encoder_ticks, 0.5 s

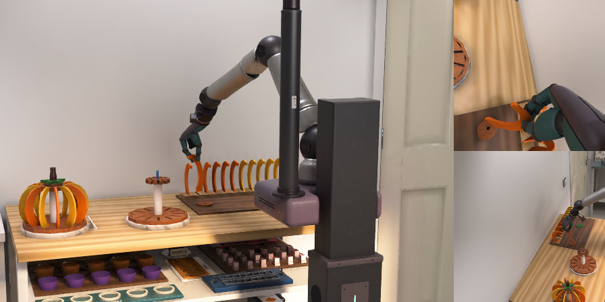R joints -12 43 6 75 -1 32 -31, 668 180 179, 4 -27 -96, 73 67 -16, 3, tips 15 39 125, 24 56 126, 6 57 125, -10 41 62, -21 40 56. Torso joints 770. Base. Camera -1805 968 637, 93 -34 -17, -34 -94 0
1909,2532,2114,2905,2032,2413,1691,3,15,39,125,24,56,126,6,57,125,-10,41,62,-21,40,56,770,0,0,2048

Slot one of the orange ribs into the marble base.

1381,2499,1635,3107,1891,2340,2430,0,16,44,123,23,52,125,6,54,124,-10,41,62,-21,40,56,771,0,0,2048
